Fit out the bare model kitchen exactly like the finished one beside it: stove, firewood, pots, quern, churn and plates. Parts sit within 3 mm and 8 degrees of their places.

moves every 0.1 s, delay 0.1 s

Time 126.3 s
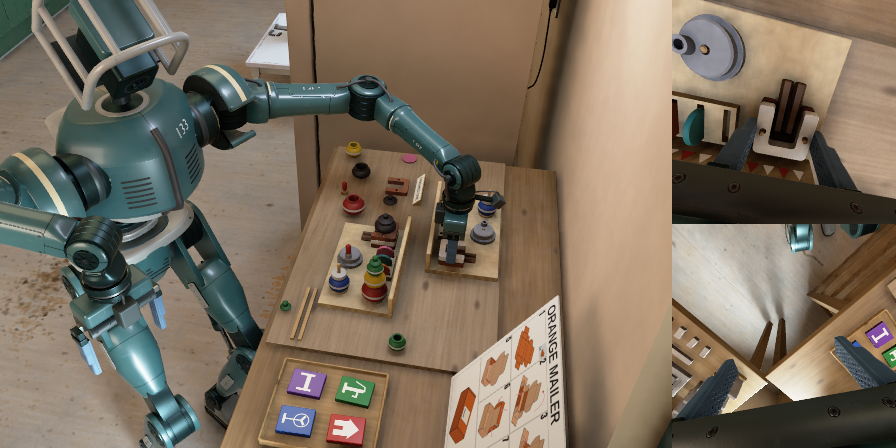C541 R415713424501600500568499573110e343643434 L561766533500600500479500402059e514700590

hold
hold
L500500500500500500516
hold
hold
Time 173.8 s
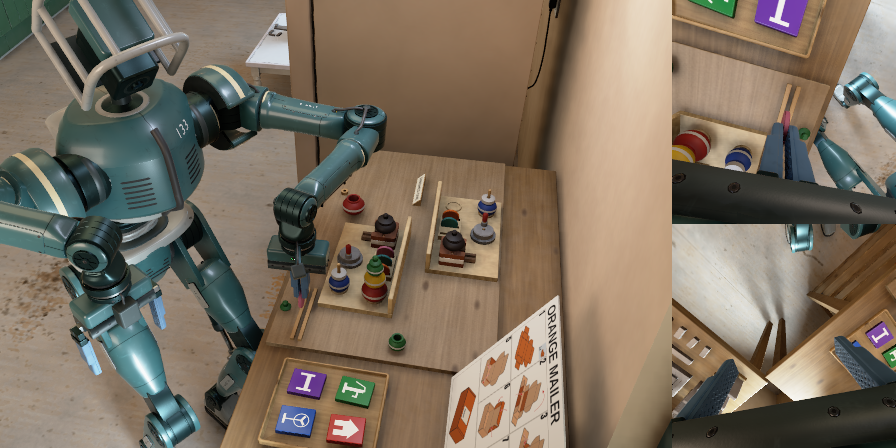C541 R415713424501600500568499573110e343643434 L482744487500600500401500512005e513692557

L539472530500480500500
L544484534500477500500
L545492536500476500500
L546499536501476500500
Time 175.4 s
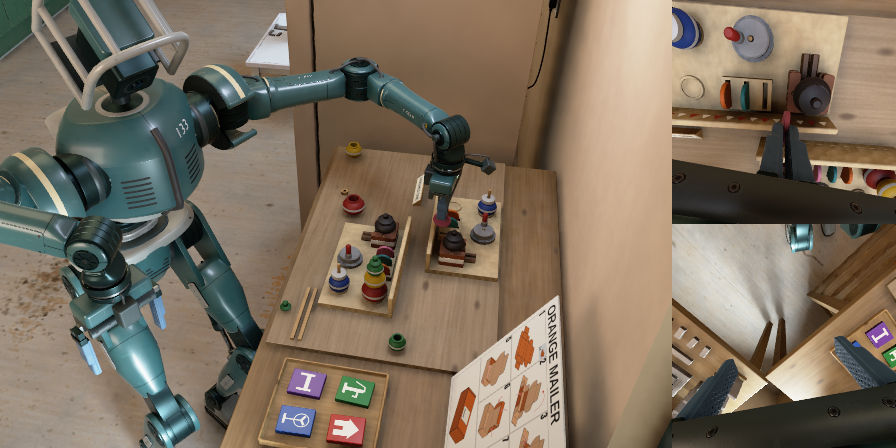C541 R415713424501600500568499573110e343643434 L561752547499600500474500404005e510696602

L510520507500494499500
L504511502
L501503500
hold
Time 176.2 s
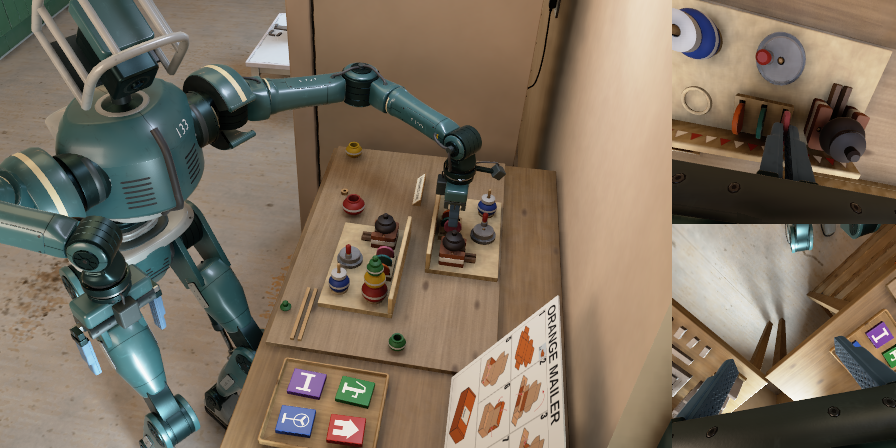C541 R415713424501600500568499573110e343643434 L562759549499600499479499402005e510698603

L496508501
L497508500
L499508500
L500505500
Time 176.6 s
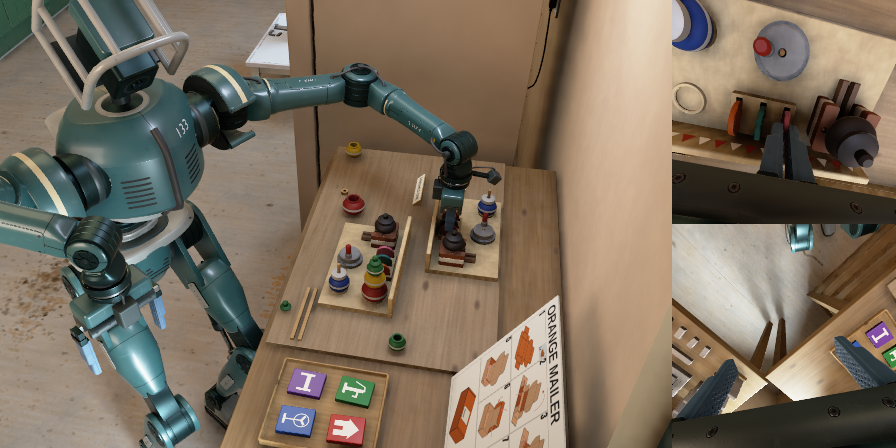C541 R415713424501600500568499573110e343643434 L561762550499600499479499402005e510699603

hold
hold
L500501500499500500513
L500500500
L500499500500500500500
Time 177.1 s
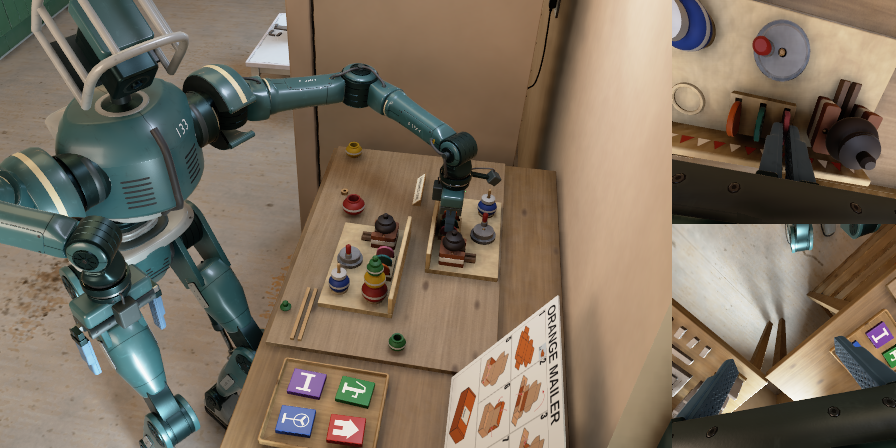C541 R415713424501600500568499573110e343643434 L561763550499600499479499402018e510699604

L500499500
hold
hold
L500491500
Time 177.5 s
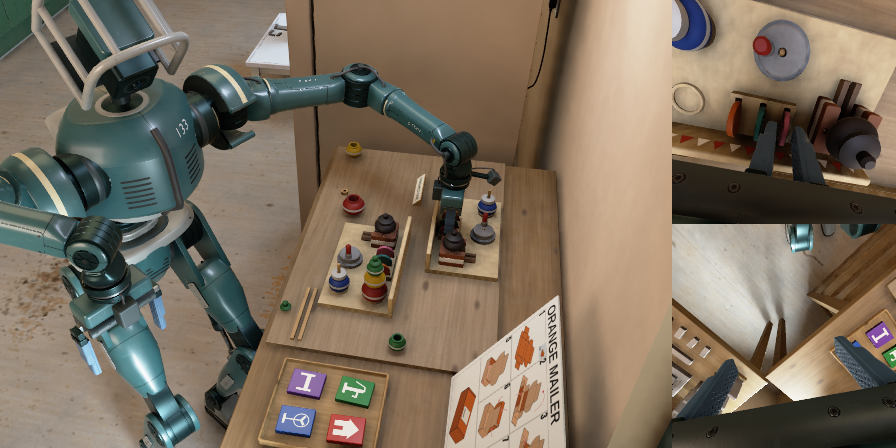C541 R415713424501600500568499573110e343643434 L561762550499600499479499402018e510699604

L498482501
L488479506
L475481513
L461488521
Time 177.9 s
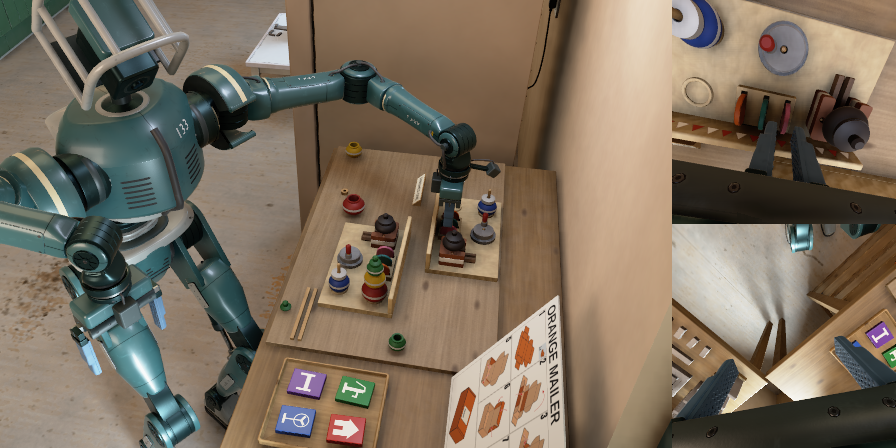C541 R415713424501600500568499573110e343643434 L556754552500600499479499402018e507696610

L450495526
L446501528501500500500
L445503528
L445505527
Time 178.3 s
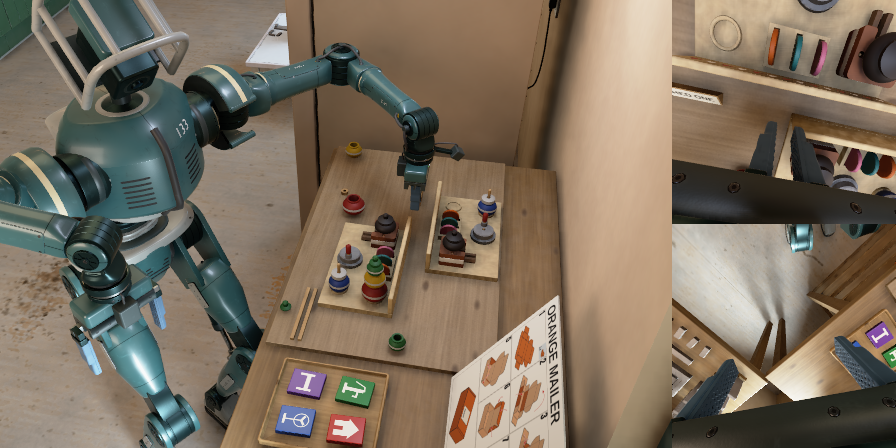C541 R415713424501600500568499573110e343643434 L536753563501600500479500402018e494694628

L445506528e461494535
L449507526e461497530
L455508522
L468509515
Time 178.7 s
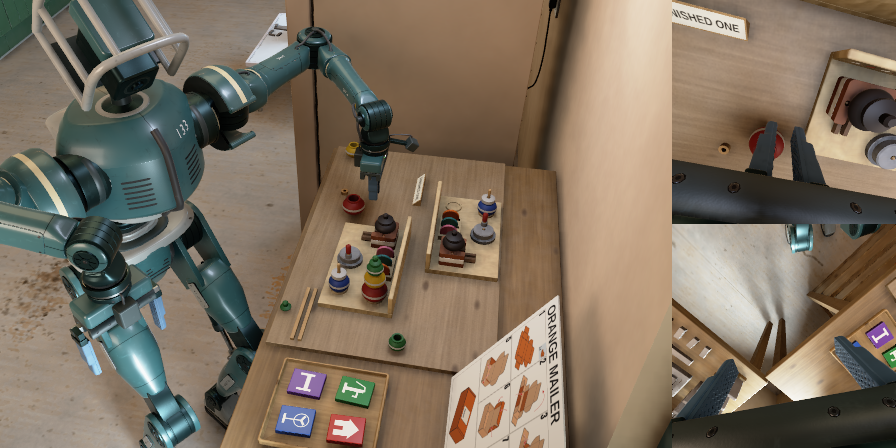C541 R415713424501600500568499573110e343643434 L511756576501600500479500402018e477691642

L481509510
L492505504
L497502501
hold
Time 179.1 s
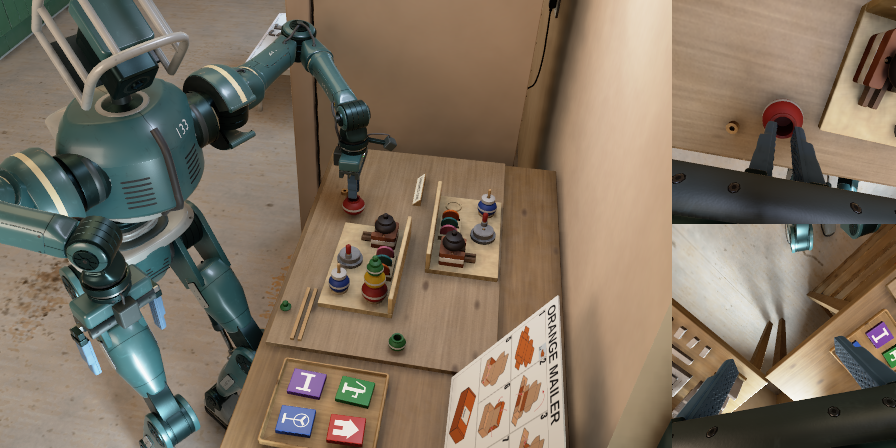C541 R415713424501600500568499573110e343643434 L506759578500600500479500402018e473690644

hold
L500500500500500500540
L500500500500500500540
L500500500500500500540
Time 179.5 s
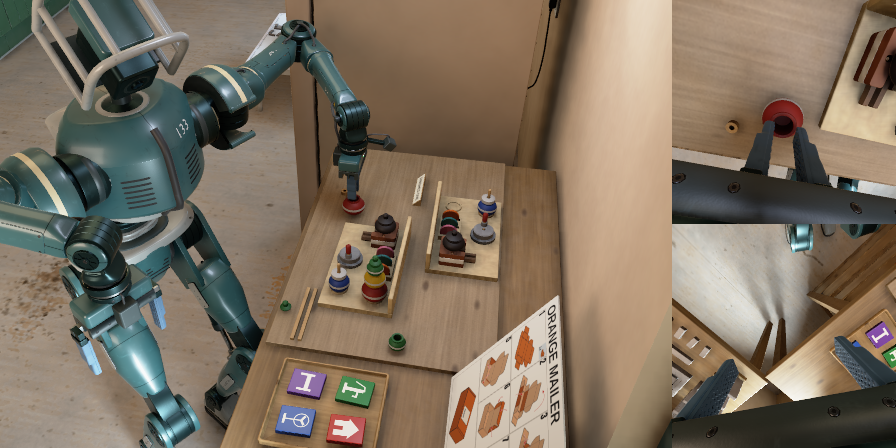C541 R415713424501600500568499573110e343643434 L506759578500600500479500402032e473690644

L500500500500500500540
hold
hold
hold
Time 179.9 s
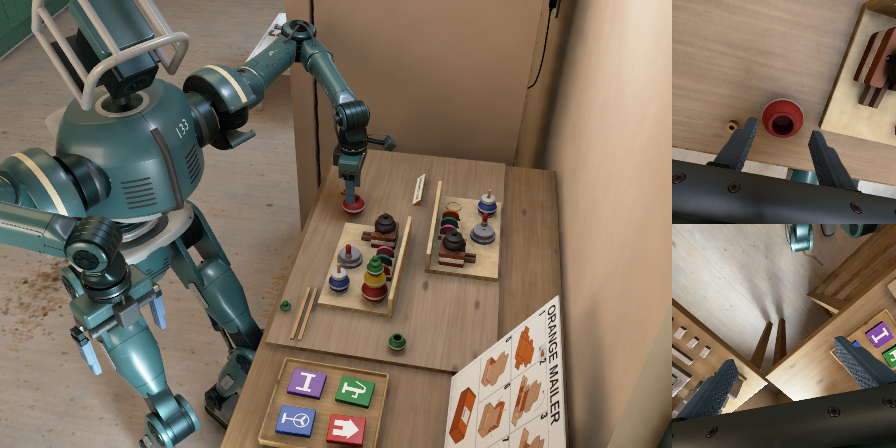C541 R415713424501600500568499573110e343643434 L506759578500600500479500402068e473690644

hold
L500501500
L500507501
L500513502
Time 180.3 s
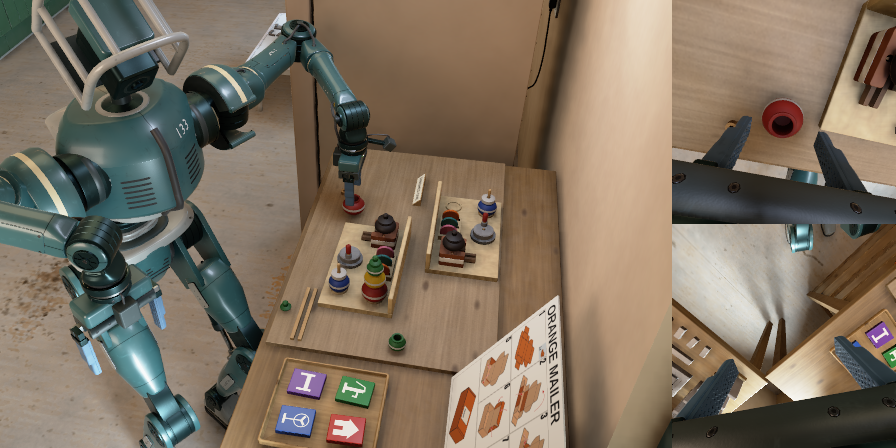C541 R415713424501600500568499573110e343643434 L506760578500600500479500402072e473690644

L500516501
L499517500
L500515500
L500513500
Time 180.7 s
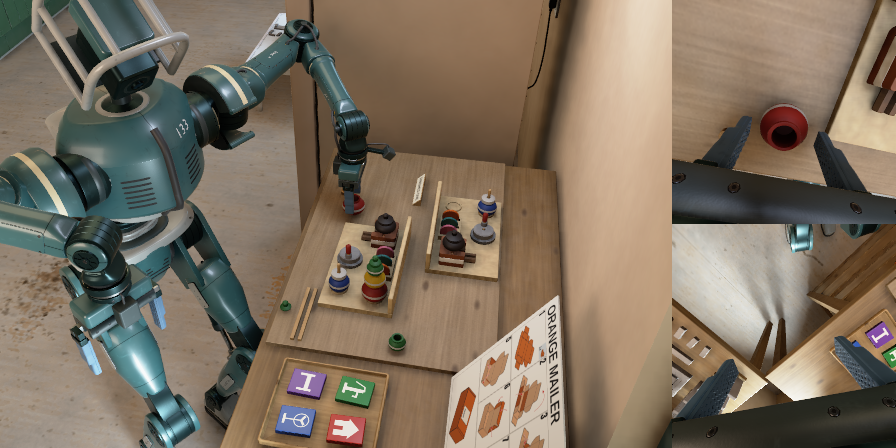C541 R415713424501600500568499573110e343643434 L506768579500600500479500402072e475690643

L500508500
hold
hold
hold
L500500500500501500478
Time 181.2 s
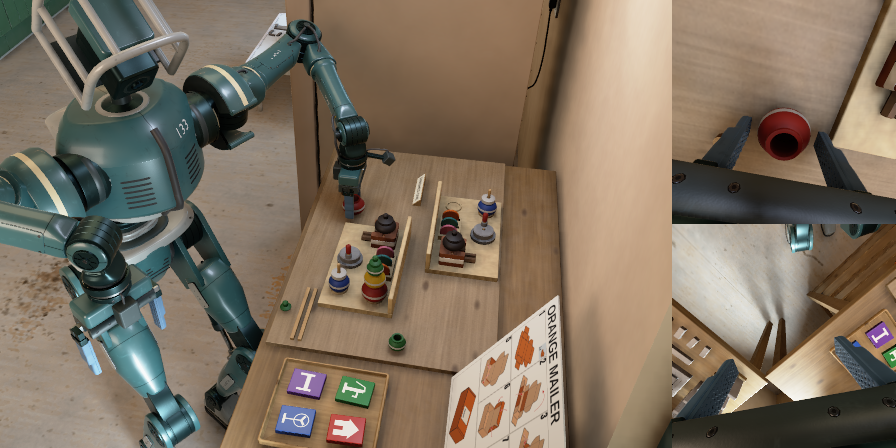C541 R415713424501600500568499573110e343643434 L506769579500600500479500402072e476690643

hold
hold
hold
hold
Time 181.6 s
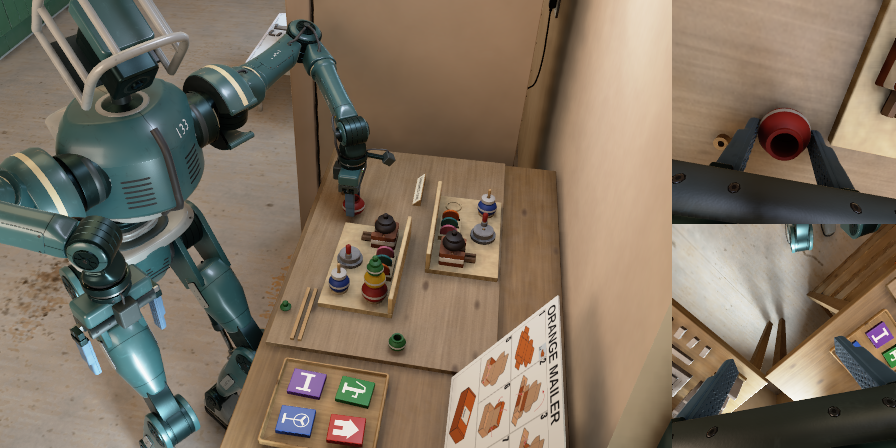C541 R415713424501600500568499573110e343643434 L506769579500600500478500402055e476690643

hold
L500500500500500500492
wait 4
L501491500
L504483500
L516477500
L530476501
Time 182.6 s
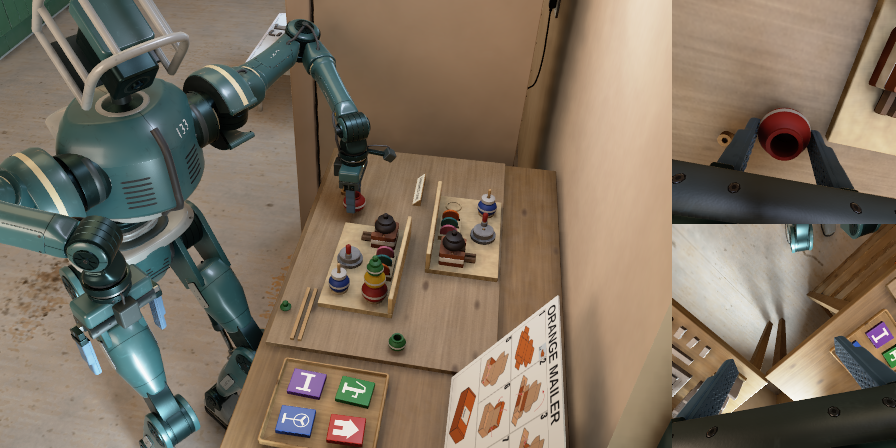C541 R415713424501600500568499573110e343643434 L507764579500600500478500402055e475690643

L543478501
L549481500
L552483500
L553485500
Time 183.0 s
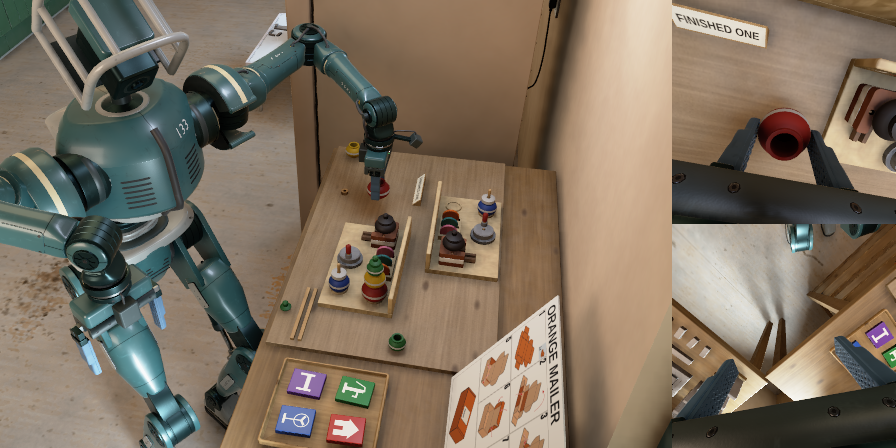C541 R415713424501600500568499573110e343643434 L529754579499600500478499402055e484691638

L554488500
L554491500
L555497501
L553505501
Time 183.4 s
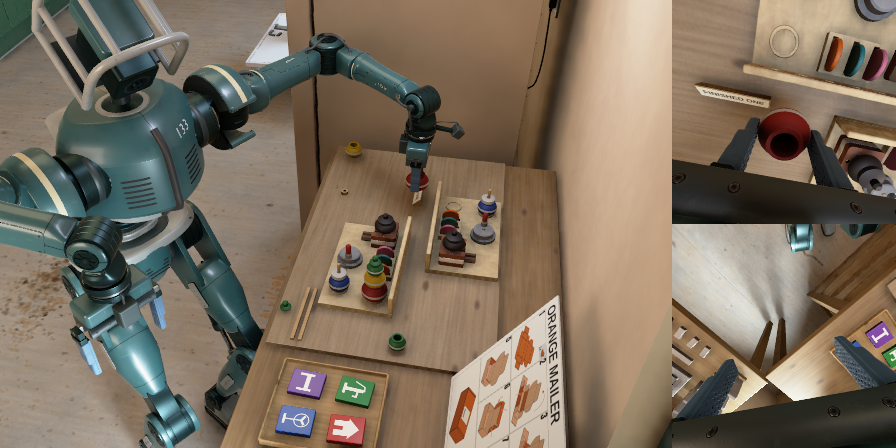C541 R415713424501600500568499573110e343643434 L550750579499600499478499402055e496694627

L544517500
L532527500e517505478
L517527501e509503487
L507520501
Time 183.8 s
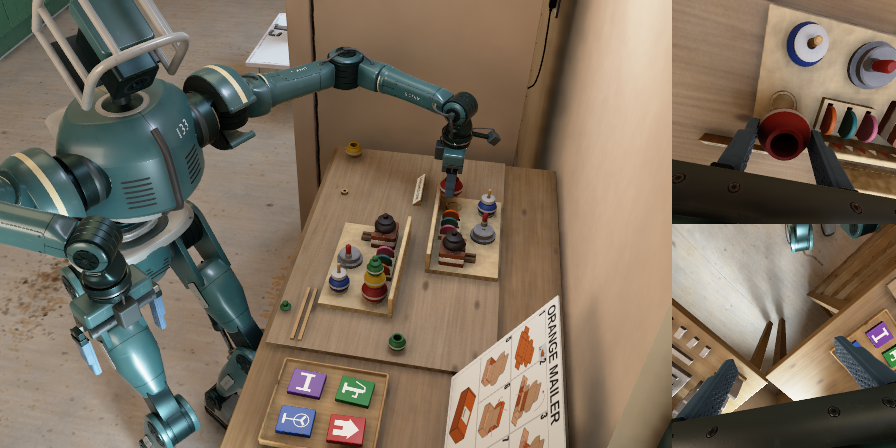C541 R415713424501600500568499573110e343643434 L567760578499600500478499402055e503696616

L502511501
hold
L500500500
hold
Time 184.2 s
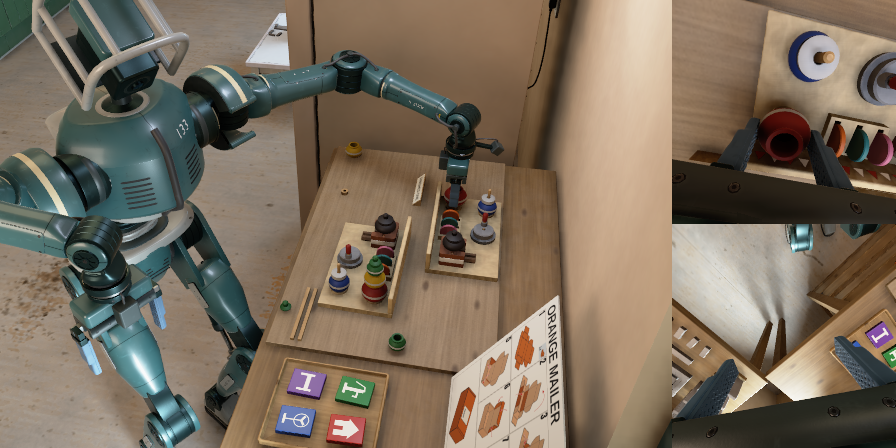C541 R415713424501600500568499573110e343643434 L568762579500600500478500402055e504697616

hold
L500503500500499500500
L499507501
L499508501500499500500
L499506500
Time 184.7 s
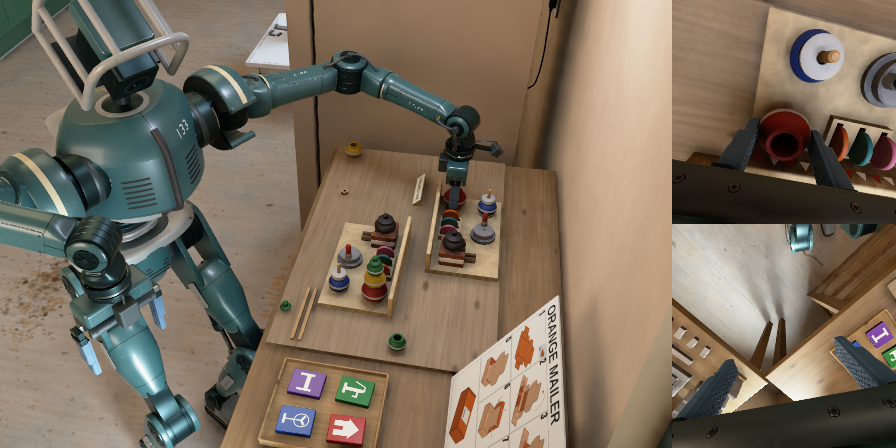C541 R415713424501600500568499573110e343643434 L568765579500600500479500402055e504697616

L500503500
L500501500
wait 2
L500501500500500500516
hold
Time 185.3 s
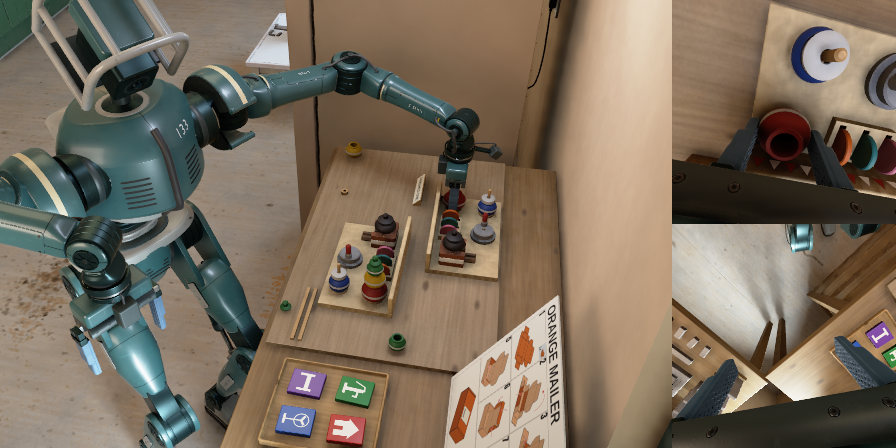C541 R415713424501600500568499573110e343643434 L567766579500600500480500402057e504697616

hold
hold
hold
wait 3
L500490500
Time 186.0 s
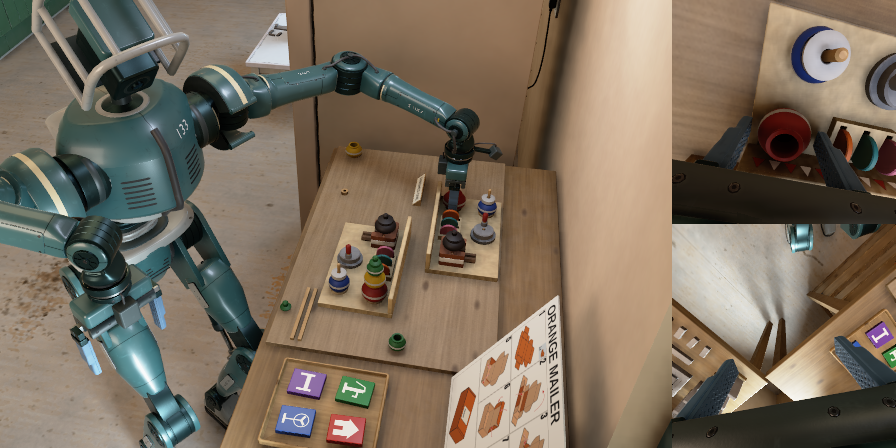C541 R415713424501600500568499573110e343643434 L567766579500600500480500402071e504697616

L500480500
L497475503
L492475508
L480482521
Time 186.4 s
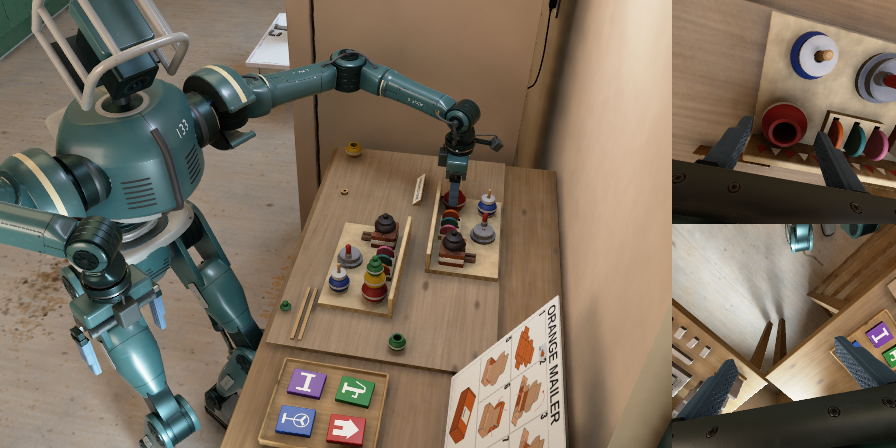C541 R415713424501600500568499573110e343643434 L567757580500600500479500402071e502695619

L466489534
L458496542
L455500544
L454503545e452493536
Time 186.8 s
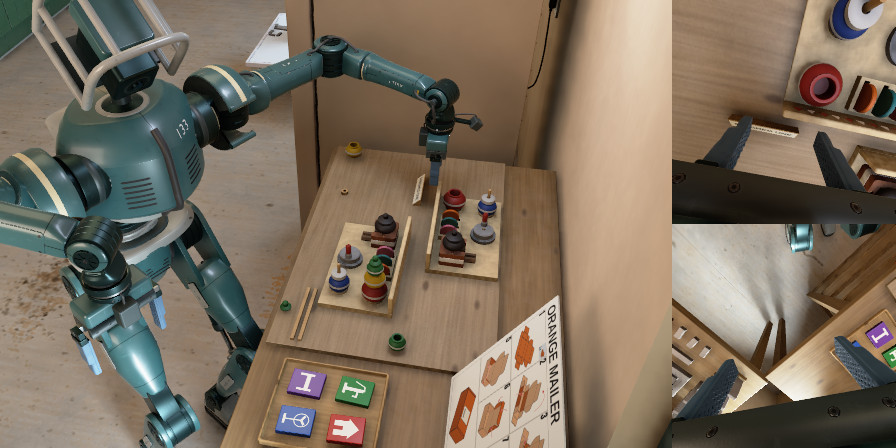C541 R415713424501600500568499573110e343643434 L552753595500600500480500402071e485692636

L454504544e449496531
L454505545
L454505545
L455506544501501501500e446494516
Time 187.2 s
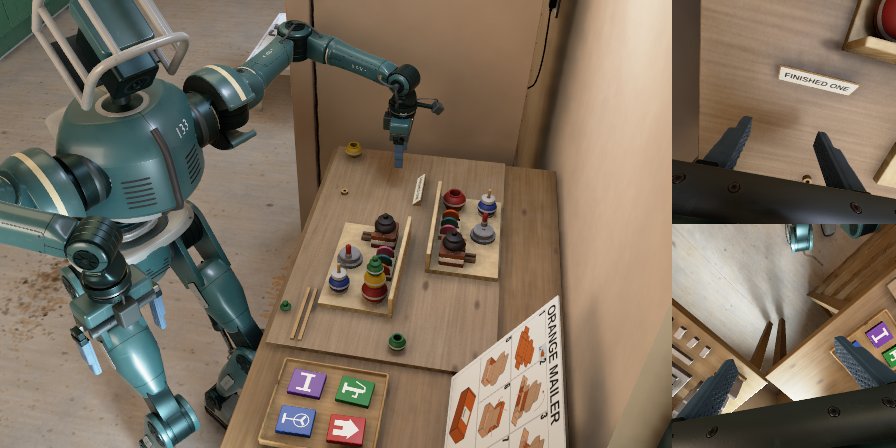C541 R415713424501600500568499573110e343643434 L529755617500600500480500402071e462689649

L456506544e447495511
L458508541e449497507
L463508536
L474508526
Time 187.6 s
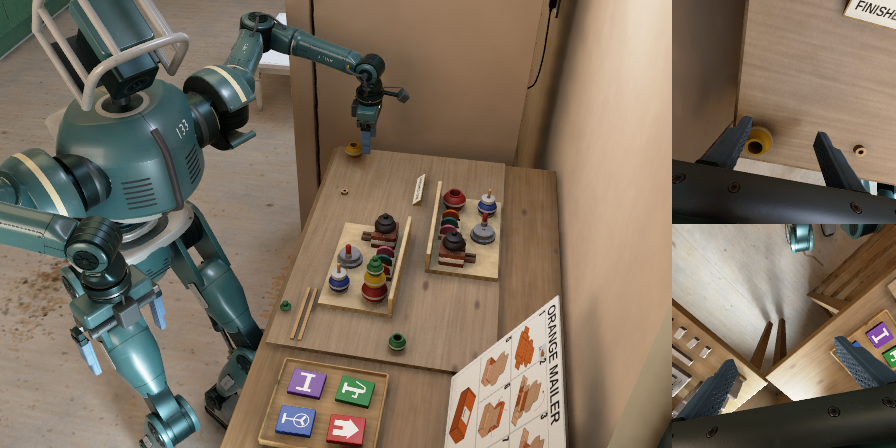C541 R415713424501600500568499573110e343642434 L511758635500600500479500402071e440687652

L483508516
L492505508
hold
hold
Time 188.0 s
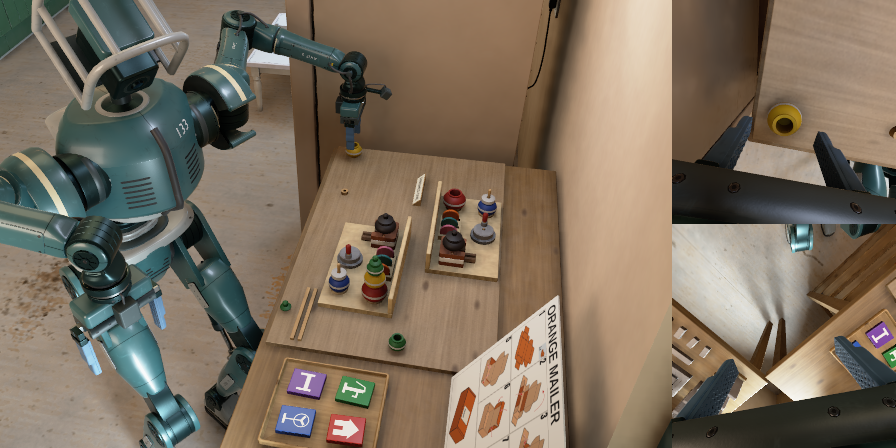C541 R415713424501600500568499573110e343643434 L507761640500600500479500402071e435687652

L500500500
L500501500500500500491
L500506499
L500511498
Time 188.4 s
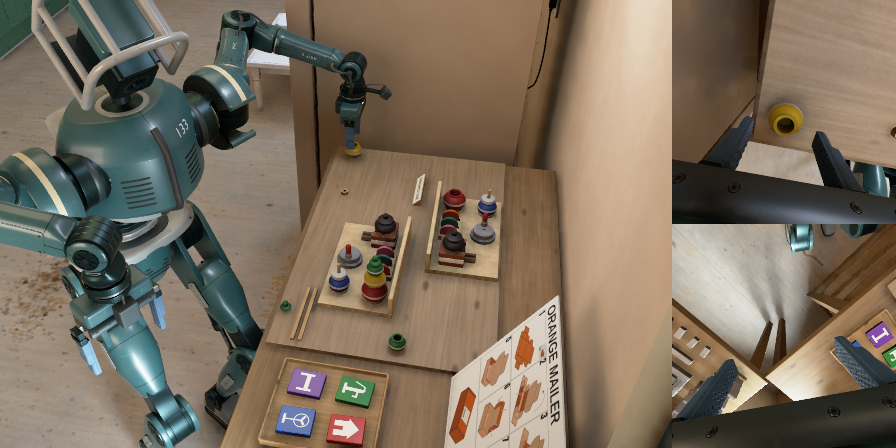C541 R415713424501600500568499573110e343643434 L507762640500600500479500402062e436687652

L500514499499500500500
L501514500e504507500
L500514500e504506500
L500512500e504505500
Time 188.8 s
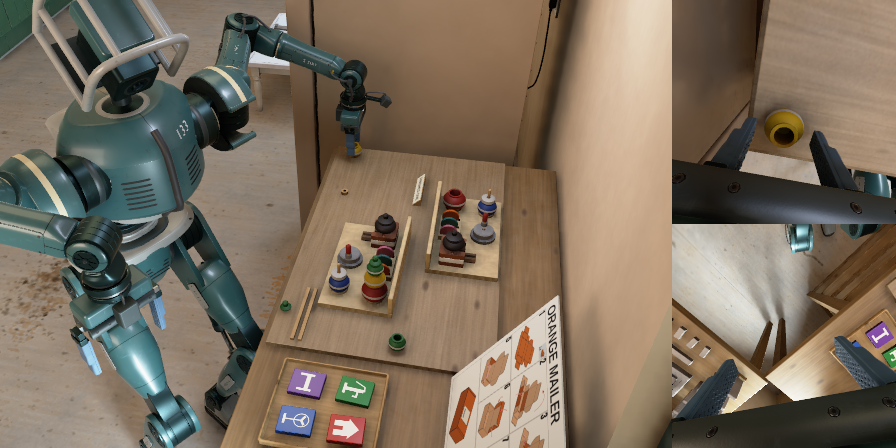C541 R415713424500600500568499573110e343644434 L507768640500600499479499402062e437689653

L500507500e503503500
hold
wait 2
L500500500500500500479
hold
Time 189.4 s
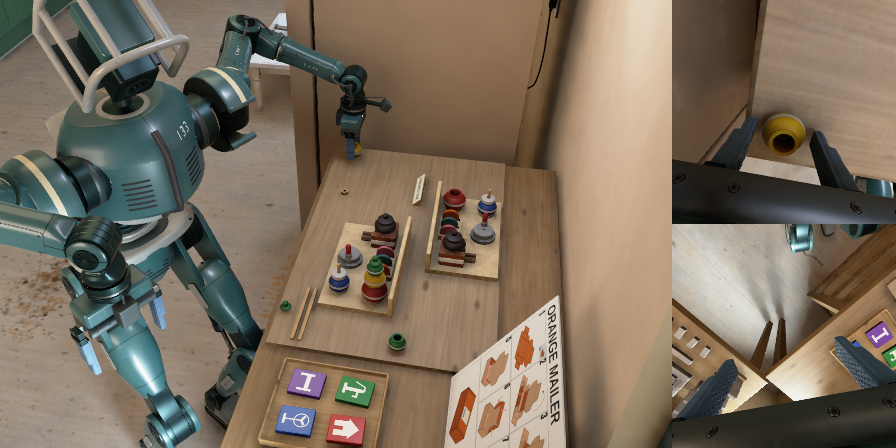C541 R415713424501600500568499573110e343644434 L507770640500600499479499402061e438690653

hold
hold
hold
L500500500500500500494
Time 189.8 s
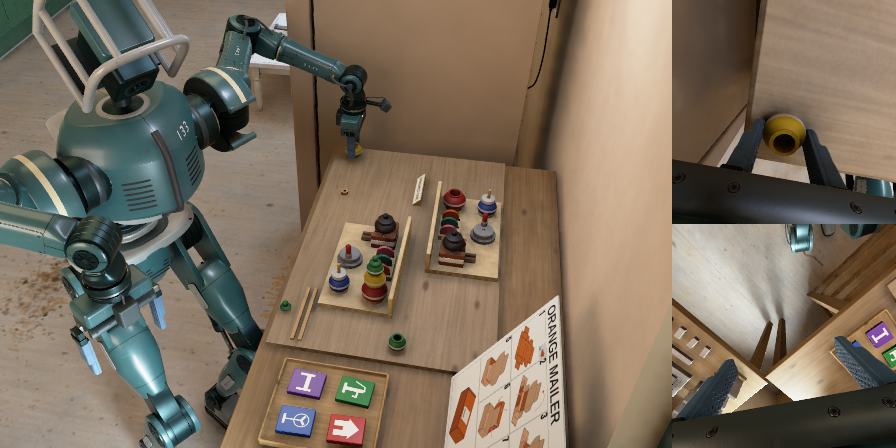C541 R415713424501600500568499573110e343644434 L507770640500600500479499402044e438690653

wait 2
L501492499
L504484496
L515482485
L528484473e530500499
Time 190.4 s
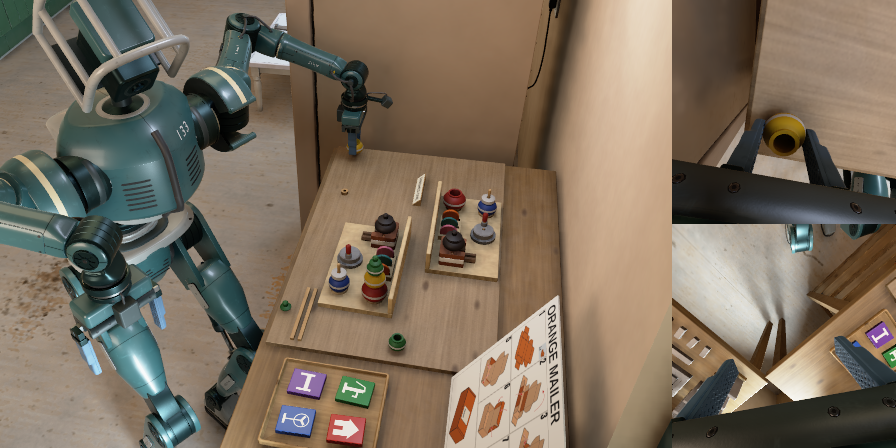C541 R415713424501600500568499573110e343644434 L511764635500600499479499402044e440688652

L536486465e541504497
L539487462e543505495
L540487462e546504491
L540488462e548506487
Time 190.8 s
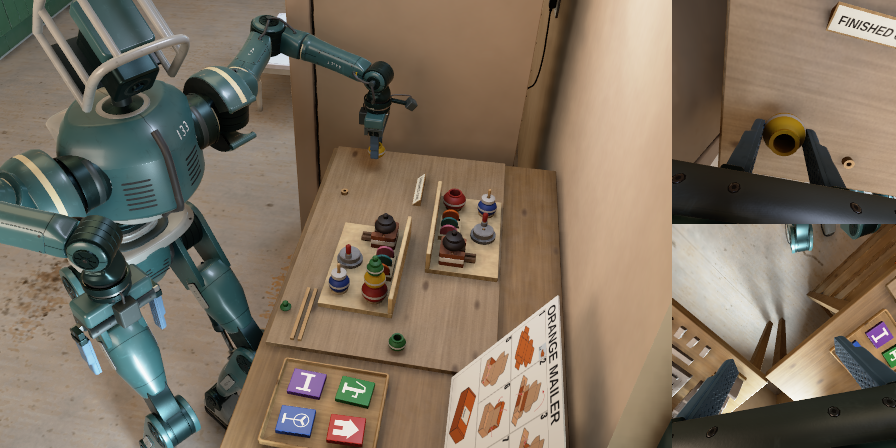C541 R415713424501600500568499573110e343643434 L526758620499600500479499402044e459690650

L539490461e546506484
L540489460e547506480
L539490462
L541490461500500499500
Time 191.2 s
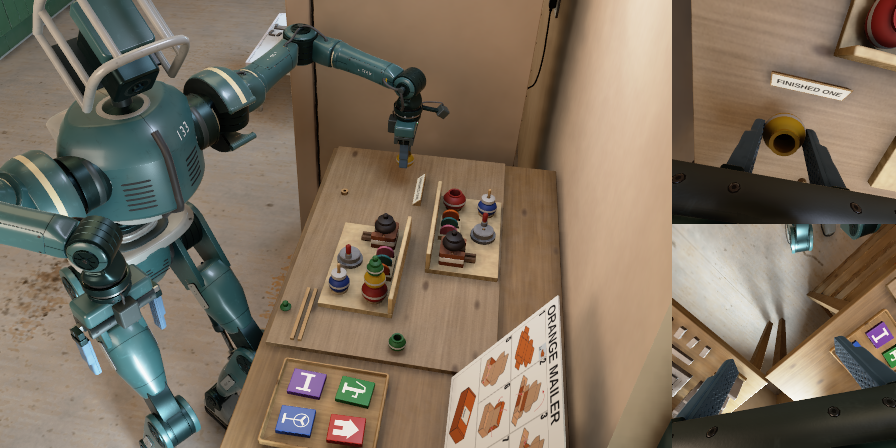C541 R415713424501600500568499573110e343644434 L543754603499600500479499402044e479693641

L541493460
L540494461
L538496464
L534499467
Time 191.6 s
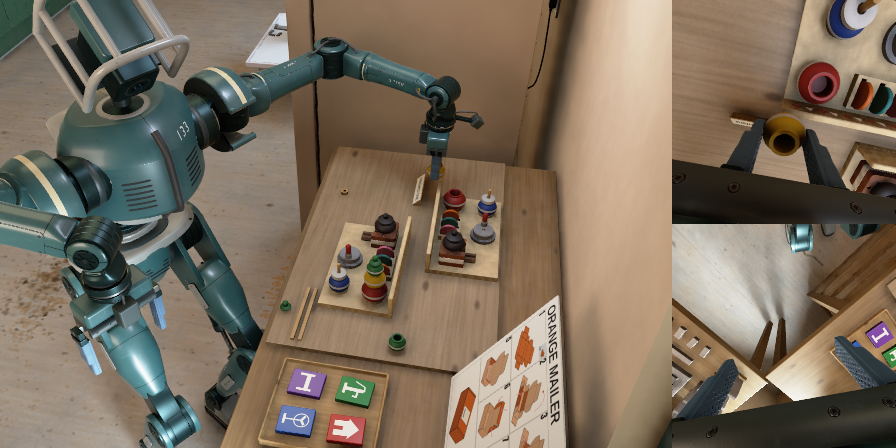C541 R415713424501600500568499573110e343644434 L561751586499600500479500402044e497695625

L524504477
L514507487
L506506495
hold
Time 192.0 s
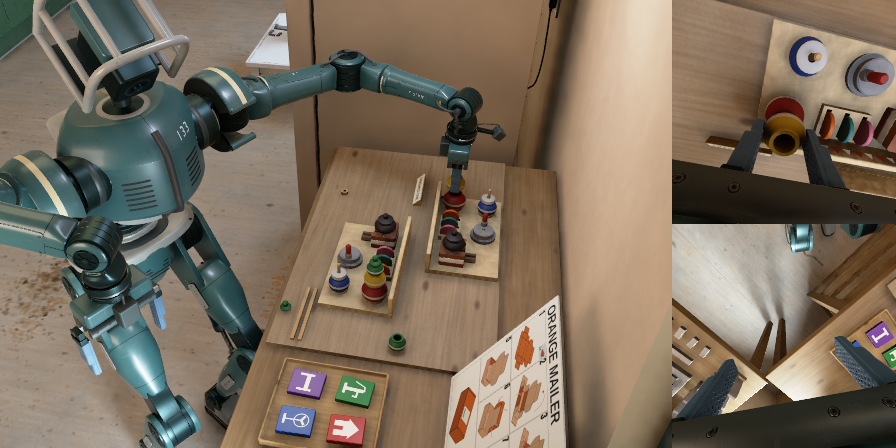C541 R415713424501600500568499573110e343644434 L568753579500600500479500402044e503697616

hold
hold
L499503500500499500500
L499506500
L499507501500499500500
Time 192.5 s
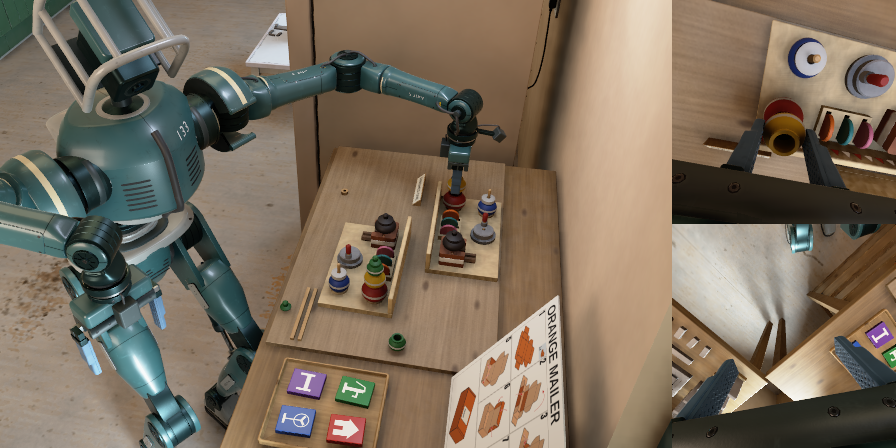C541 R415713424501600500568499573110e343644434 L568755579500600500480500402044e503697617

L500507501
hold
hold
hold
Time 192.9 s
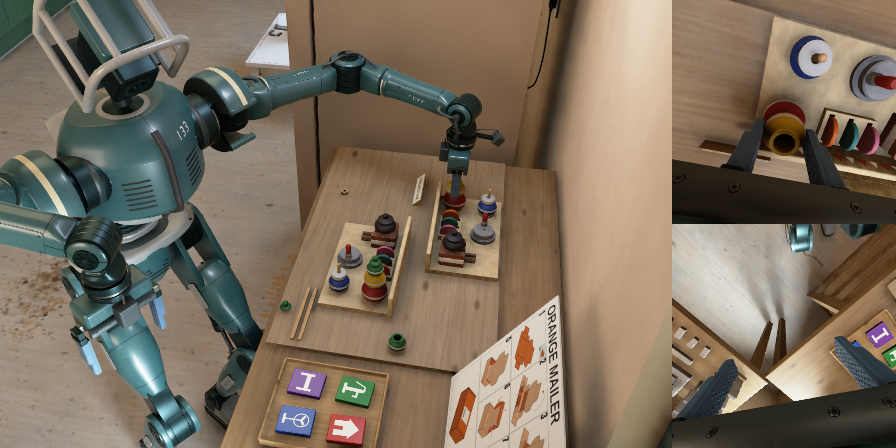C541 R415713424501600500568499573110e343644434 L568756579500600500480500402044e503697617

L500500500500500500517
hold
hold
hold
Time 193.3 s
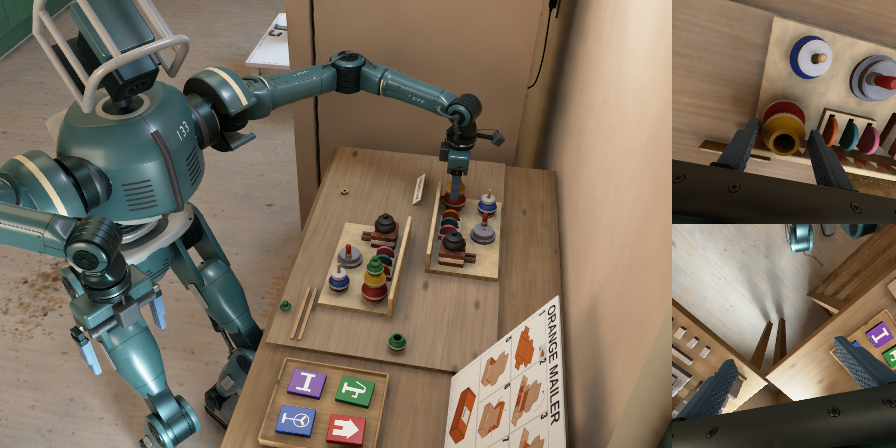C541 R415713424501600500568499573110e343644434 L568756579500600500480500402061e503697617

hold
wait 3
L500491500500500500496
L499482499
L497478493
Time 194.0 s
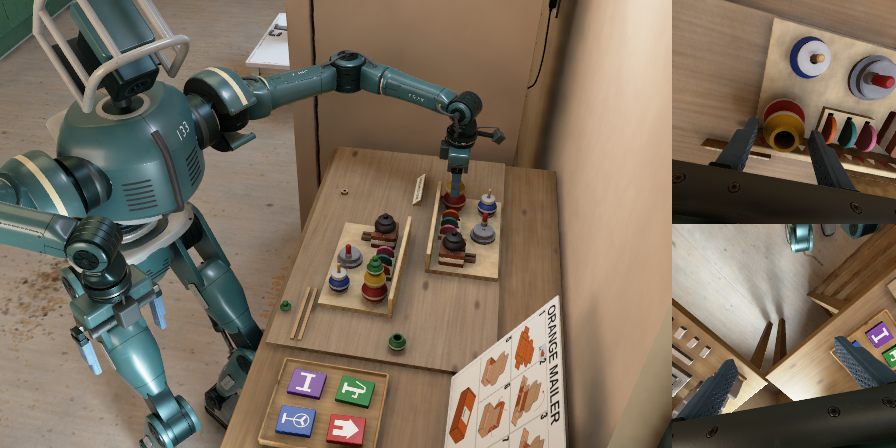C541 R415713424501600500568499573110e343644434 L567753579500600500480500402057e503697617

L495479484
L489487467e506495491
L482495451e509497486
L479501443e512500481
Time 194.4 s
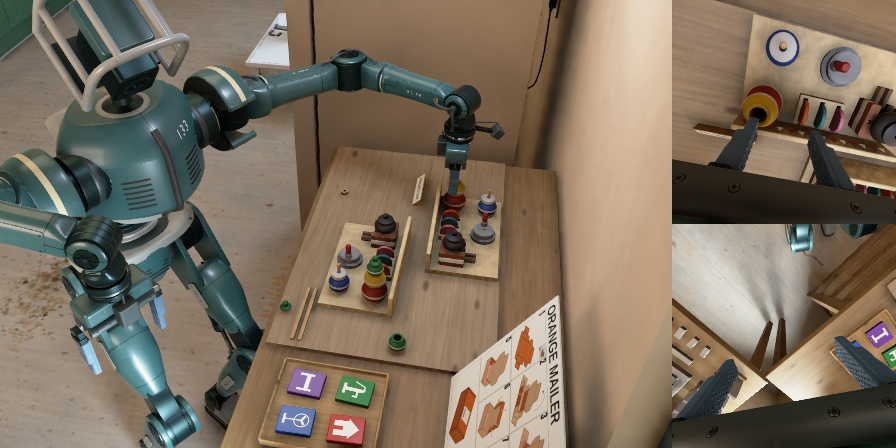C541 R415713424501600500568499573110e343643434 L562747565500600500480500402057e505695613

L479505441e513502476
L478506440
L478507441
L478508441
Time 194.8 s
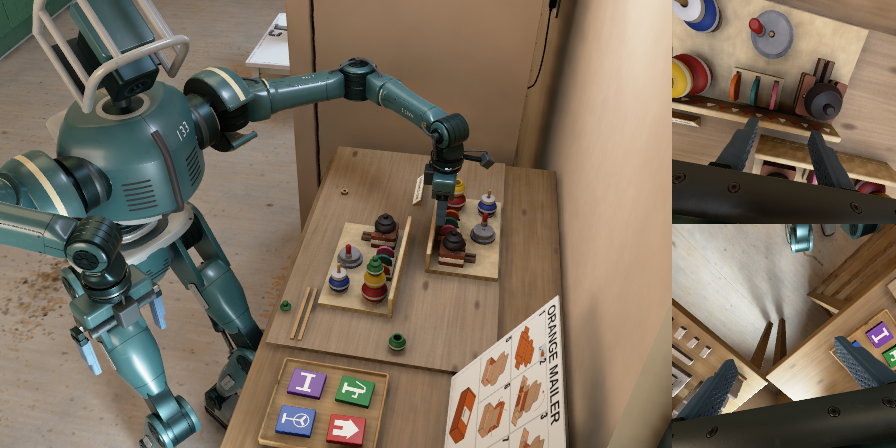C541 R415713424501600500568499573110e343644434 L553749539500600500480500402057e511696601

L479508441500501500500
L479509441
L478509441
L478510442
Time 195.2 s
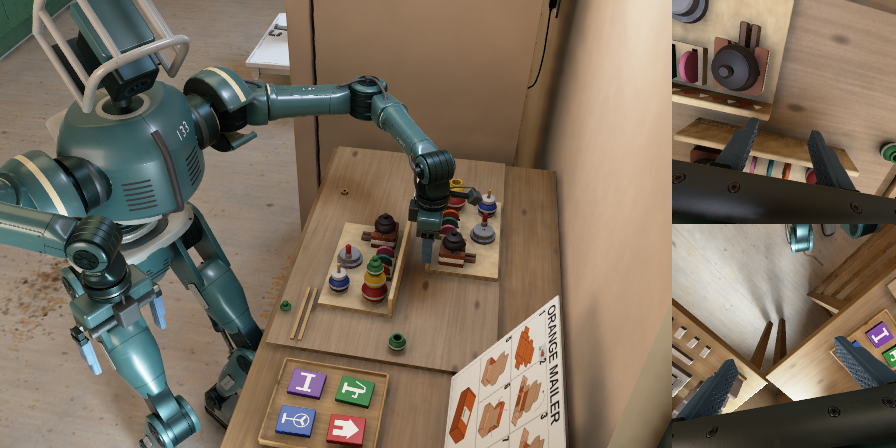C541 R415713424501600500568499573110e343644434 L543753513500600501479501402057e515699582

L479510442e501503452
L479510442e498501448
L479510442
L480511446
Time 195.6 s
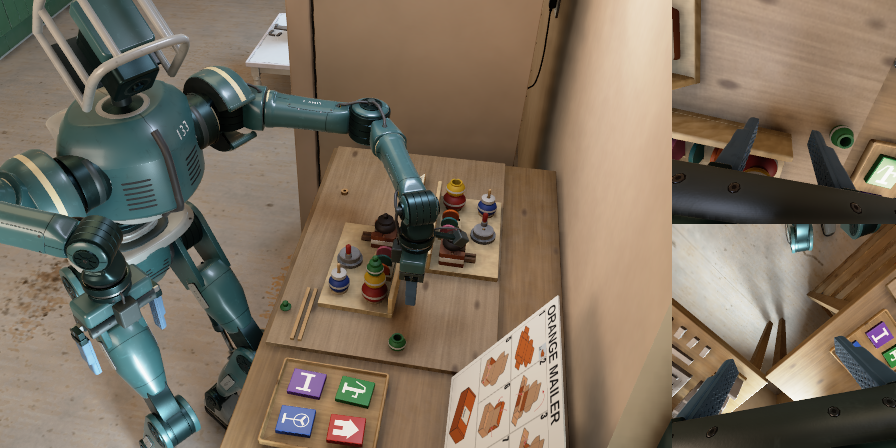C541 R415713424501600500568499573110e343643434 L533757487500600501479501402057e513700559

L483511454
L488510466
L493508479
L496505490
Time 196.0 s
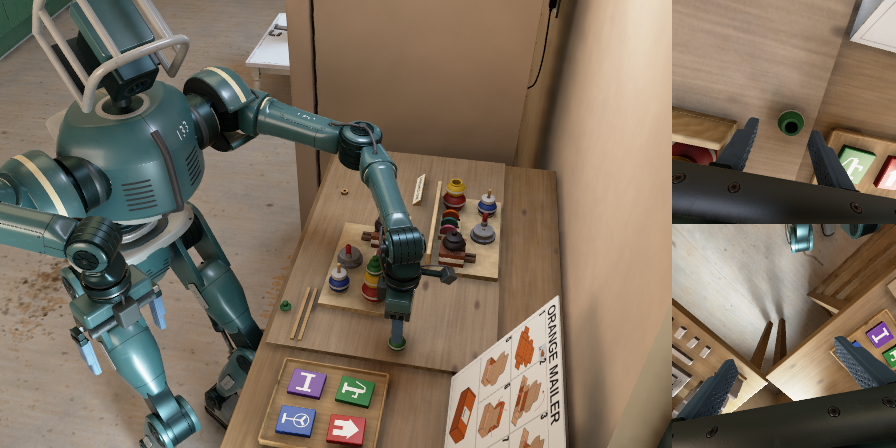C541 R415713424501600500568499573110e343643434 L527762471500600501479501402057e508702544

hold
hold
hold
L500505501500501501495
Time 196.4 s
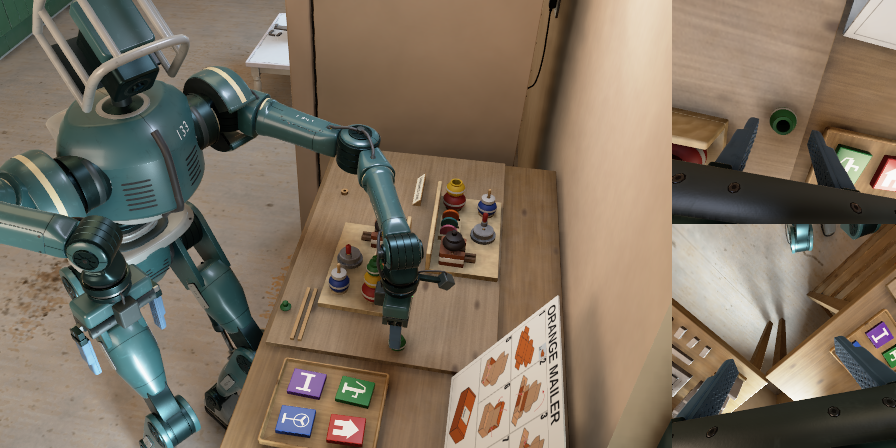C541 R415713424501600500568499573110e343643434 L527762471500600500479500402057e508703544

L500510501
L500513501
L500513500
L500513500499500500500
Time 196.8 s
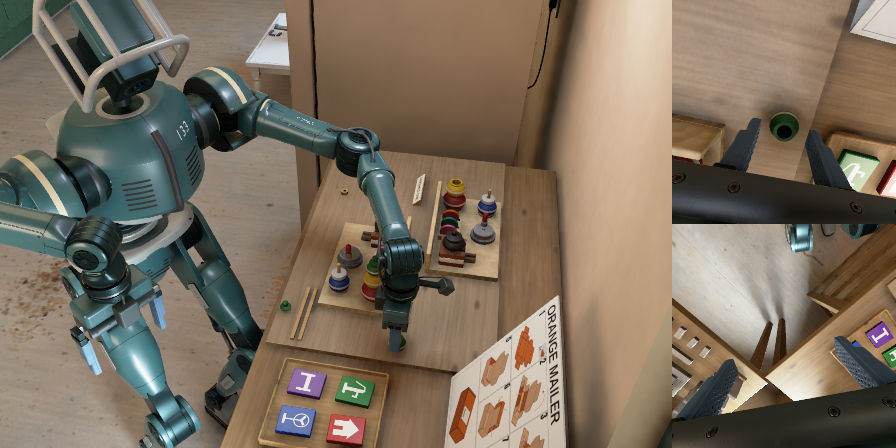C541 R415713424501600500568499573110e343643434 L527768471499600500479500402052e508705543

L500511500
L501506501
L500502500
hold
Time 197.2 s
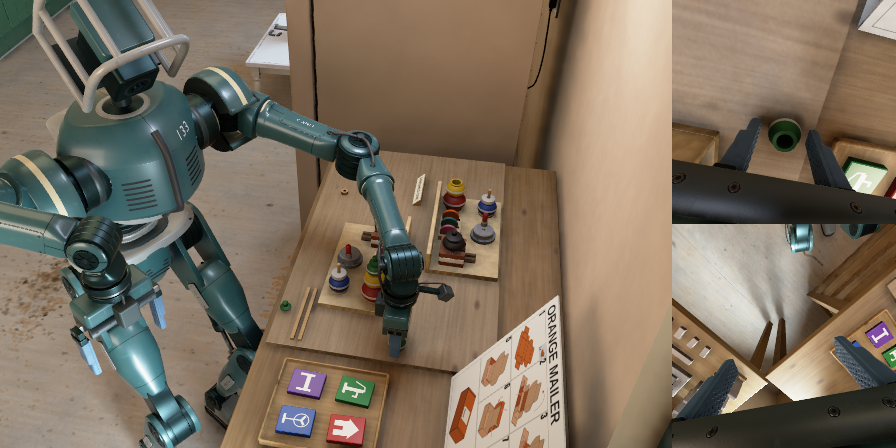C541 R415713424501600500568499573110e343643434 L527770472499600500479499402052e508707544

hold
L500500500500500500479
hold
hold
hold
